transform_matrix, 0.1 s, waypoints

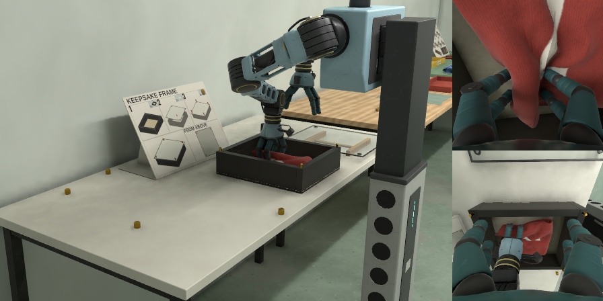R 321 -173 1001, 0 9 -100, -100 0 0, 112, tips 19 -66 131, 19 66 131, -19 66 131, -19 -66 131. L 371 -59 831, 0 3 -100, 15 99 3, 44, tips 19 31 130, 19 -29 131, -19 -28 130, -19 29 131. Base. Camera -575 1591 1446, 54 -79 -30, -82 -57 0
right matrix: 0.000 -1.000 0.002 0.321 -0.996 0.000 0.087 -0.173 -0.087 -0.002 -0.996 1.001; gripper: 0.112; thumb: 0.019 -0.066 0.131; index: 0.019 0.066 0.131; middle: -0.019 0.066 0.131; ring: -0.019 -0.066 0.131
left matrix: -0.989 0.148 0.004 0.371 0.149 0.989 0.027 -0.059 0.000 0.028 -1.000 0.831; gripper: 0.044; thumb: 0.019 0.031 0.130; index: 0.019 -0.029 0.131; middle: -0.019 -0.028 0.130; ring: -0.019 0.029 0.131
base: 0.000 0.000 0.000

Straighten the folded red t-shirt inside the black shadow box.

right matrix: 0.000 -1.000 0.002 0.321 -0.996 0.000 0.086 -0.173 -0.086 -0.002 -0.996 1.001
left matrix: -0.990 0.144 0.004 0.372 0.144 0.989 0.018 -0.052 -0.001 0.019 -1.000 0.831; gripper: 0.006; thumb: 0.019 0.013 0.128; index: 0.019 -0.009 0.126; middle: -0.019 -0.009 0.126; ring: -0.019 0.010 0.127
base: 0.001 0.000 0.000
